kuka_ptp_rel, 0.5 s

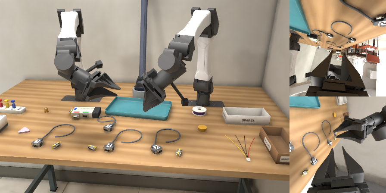R joints 16 11 103 30 35 41, 380 -47 180, 9 88 -46, 5 46 89, 27. L joints 24 7 105 37 48 -46, 377 61 121, 7 -76 -65, 99 13 -4, 30. Camera 1212 151 519, -91 -10 -39, -11 99 -1

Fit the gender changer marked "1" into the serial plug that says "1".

R: PTP_REL {A1 5.36, A2 8.01, A3 -5.29, A4 2.08, A5 -1.20, A6 -3.97}
L: PTP_REL {A1 2.84, A2 -0.69, A3 -1.23, A4 -1.44, A5 -2.48, A6 1.06}
L: GRIP(24.9)
